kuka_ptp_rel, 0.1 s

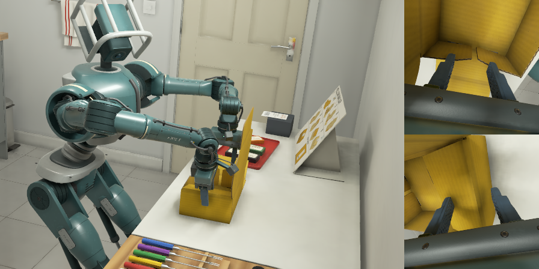R joints 115 42 -123 96 123 -59 32, 485 -155 881, 0 34 -94, 14 -93 -34, 60. L joints 90 25 -84 96 91 -95 -11, 457 68 891, 0 0 -100, -99 -15 0, 52. Torso joints 291. Base. Camera 930 -1521 1609, -31 88 -35, 93 36 9

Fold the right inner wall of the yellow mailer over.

R: PTP_REL {A1 0.62, A2 -1.39, A3 -0.71, A4 2.42, A5 -6.47, A6 0.85, A7 5.83}
L: PTP_REL {A1 0.05, A2 -0.01, A3 0.03, A4 -0.03, A5 0.05, A6 -0.05, A7 -0.02}
L: GRIP(52.3)
